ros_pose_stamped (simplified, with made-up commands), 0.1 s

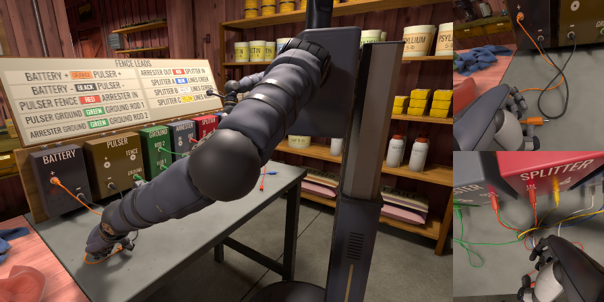R 408 -190 194, -27 83 -48, 29 -41 -87, 16, tips 17 25 106, 17 69 108, 7 43 74, -10 41 66, -22 39 59. L 500 388 11, 5 -42 -90, -99 -11 0, 17, tips 17 -25 107, 17 -69 107, 7 -44 74, -10 -40 66, -21 -39 59. Base. Camera 14 823 471, 34 -89 -31, -94 -35 -2
right_pose: {position: {x: 0.4077, y: -0.1896, z: 0.1938}, orientation: {x: -0.838, y: -0.197, z: 0.042, w: 0.506}}
right_gripper: {position: 0.0165}
right_thumb: {thumb_x: 0.0166, thumb_y: 0.0247, thumb_z: 0.1063}
right_index: {index_x: 0.0170, index_y: 0.0693, index_z: 0.1075}
right_middle: {middle_x: 0.0065, middle_y: 0.0430, middle_z: 0.0744}
right_ring: {ring_x: -0.0096, ring_y: 0.0406, ring_z: 0.0664}
right_little: {little_x: -0.0215, little_y: 0.0394, little_z: 0.0591}
left_pose: {position: {x: 0.4996, y: 0.3876, z: 0.0107}, orientation: {x: 0.727, y: -0.650, z: 0.162, w: 0.146}}
left_gripper: {position: 0.0166}
left_thumb: {thumb_x: 0.0169, thumb_y: -0.0249, thumb_z: 0.1065}
left_index: {index_x: 0.0171, index_y: -0.0690, index_z: 0.1073}
left_middle: {middle_x: 0.0066, middle_y: -0.0440, middle_z: 0.0742}
left_ring: {ring_x: -0.0101, ring_y: -0.0403, ring_z: 0.0663}
left_little: {little_x: -0.0213, little_y: -0.0394, little_z: 0.0591}
base: {forward: 0.0000, left: 0.0000, turn_left: 0.000}

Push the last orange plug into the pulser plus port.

right_pose: {position: {x: 0.4079, y: -0.1892, z: 0.1941}, orientation: {x: -0.838, y: -0.197, z: 0.042, w: 0.506}}
right_gripper: {position: 0.0171}
right_thumb: {thumb_x: 0.0167, thumb_y: 0.0247, thumb_z: 0.1062}
right_index: {index_x: 0.0173, index_y: 0.0698, index_z: 0.1075}
right_middle: {middle_x: 0.0065, middle_y: 0.0433, middle_z: 0.0740}
right_ring: {ring_x: -0.0096, ring_y: 0.0405, ring_z: 0.0658}
right_little: {little_x: -0.0211, little_y: 0.0393, little_z: 0.0589}
left_pose: {position: {x: 0.5010, y: 0.3853, z: -0.0011}, orientation: {x: 0.726, y: -0.652, z: 0.162, w: 0.146}}
left_gripper: {position: 0.0169}
left_thumb: {thumb_x: 0.0169, thumb_y: -0.0248, thumb_z: 0.1065}
left_index: {index_x: 0.0171, index_y: -0.0690, index_z: 0.1074}
left_middle: {middle_x: 0.0066, middle_y: -0.0440, middle_z: 0.0743}
left_ring: {ring_x: -0.0102, ring_y: -0.0403, ring_z: 0.0656}
left_little: {little_x: -0.0217, little_y: -0.0395, little_z: 0.0585}
